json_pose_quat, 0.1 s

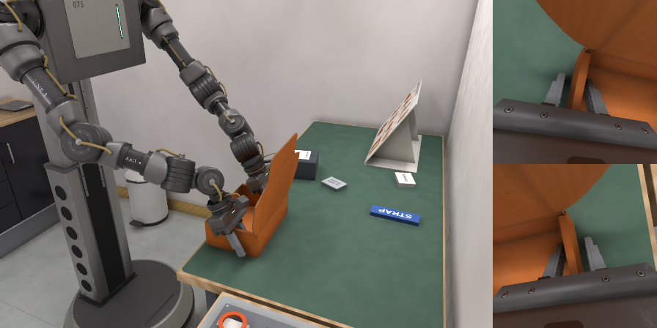R 674 -135 843, 46 3 -89, 6 -100 0, 34. L 662 94 843, 48 3 -88, 6 -100 0, 34. Base. Camera 1074 -835 1476, -43 79 -43, 88 47 -3
{"right": {"position": [0.674, -0.135, 0.843], "rotation": [0.007, -0.970, -0.029, -0.240], "gripper": 0.034}, "left": {"position": [0.662, 0.094, 0.843], "rotation": [0.008, -0.969, -0.028, -0.247], "gripper": 0.034}, "base": [0.000, 0.000, 0.000]}

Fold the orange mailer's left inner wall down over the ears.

{"right": {"position": [0.675, -0.135, 0.841], "rotation": [0.006, -0.970, -0.029, -0.242]}, "left": {"position": [0.663, 0.095, 0.841], "rotation": [0.009, -0.968, -0.029, -0.250]}}
